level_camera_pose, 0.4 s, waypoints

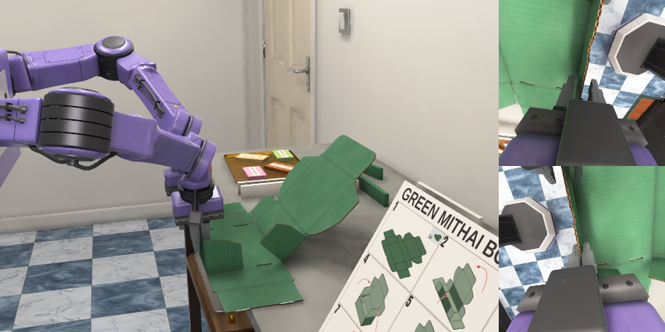R -113 495 1168, -1 96 29, 97 -6 22, 7. L -145 495 1293, 2 100 1, -98 2 -22, 30. Base. Camera 539, -1 27 96, 100 3 0
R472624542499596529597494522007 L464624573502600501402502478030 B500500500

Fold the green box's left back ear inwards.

R472624542499596529597494522000 L464616574502600500403502476030
